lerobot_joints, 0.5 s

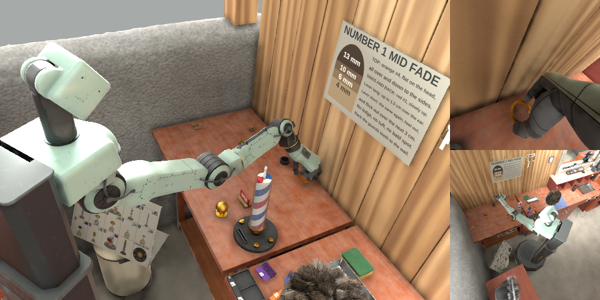R joints 18 60 40 -32 -80 72, 815 -341 805, 14 1 -99, 5 -100 0, 35, tips 19 18 149, 20 90 150, 8 53 80, -13 50 72. Torso joints 465. Base. Camera -323 -575 1836, 68 37 -64, 51 -86 5
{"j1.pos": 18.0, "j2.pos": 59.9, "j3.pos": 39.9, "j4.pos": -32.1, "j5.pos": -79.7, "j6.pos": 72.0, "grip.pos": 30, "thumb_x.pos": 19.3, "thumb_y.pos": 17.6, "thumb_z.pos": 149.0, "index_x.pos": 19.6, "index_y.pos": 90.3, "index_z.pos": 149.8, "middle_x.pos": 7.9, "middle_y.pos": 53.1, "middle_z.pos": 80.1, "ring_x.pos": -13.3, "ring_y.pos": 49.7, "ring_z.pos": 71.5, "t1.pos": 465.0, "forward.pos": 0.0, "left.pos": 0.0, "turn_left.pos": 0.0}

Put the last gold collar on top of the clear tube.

{"j1.pos": 18.1, "j2.pos": 59.8, "j3.pos": 39.8, "j4.pos": -32.1, "j5.pos": -79.6, "j6.pos": 72.0, "grip.pos": 17, "thumb_x.pos": 20.3, "thumb_y.pos": 23.6, "thumb_z.pos": 148.0, "index_x.pos": 20.0, "index_y.pos": 85.7, "index_z.pos": 149.3, "middle_x.pos": 7.9, "middle_y.pos": 53.2, "middle_z.pos": 80.0, "ring_x.pos": -13.3, "ring_y.pos": 50.7, "ring_z.pos": 70.5, "t1.pos": 476.2, "forward.pos": 0.1, "left.pos": 0.0, "turn_left.pos": 0.0}
